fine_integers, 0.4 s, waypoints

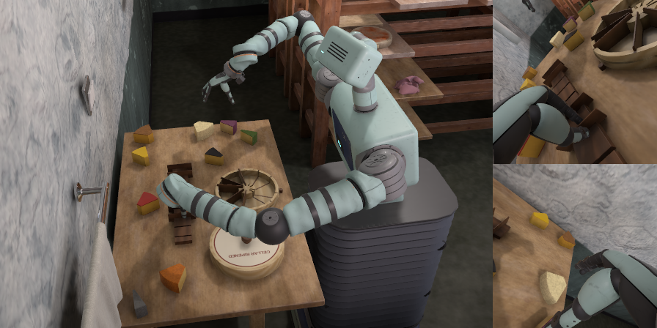R 462 -367 196, 0 0 -100, 94 -34 0, 81, tips 13 -10 103, 18 89 104, 3 90 105. L 612 31 53, 0 0 -100, 0 100 0, 1, tips 13 -30 105, 13 -49 106, 5 -37 62. Base. Camera 550 1127 1098, -9 -78 -62, -99 13 -2
46223,-36710,19581,-25655,-18046,7,8060,1262,-1034,10330,1783,8898,10428,339,8963,10528,61248,3093,5339,43,-31403,-73,73,1289,-2956,10481,1327,-4880,10640,504,-3698,6248,0,0,0

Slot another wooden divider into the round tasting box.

46221,-36714,19582,-25654,-18045,13,8060,1258,-1031,10331,1785,8896,10429,337,8961,10529,60903,3073,6526,-96,-31408,-15,33,1291,-3594,10482,1442,-4069,10469,503,-3669,6177,-3,8,4
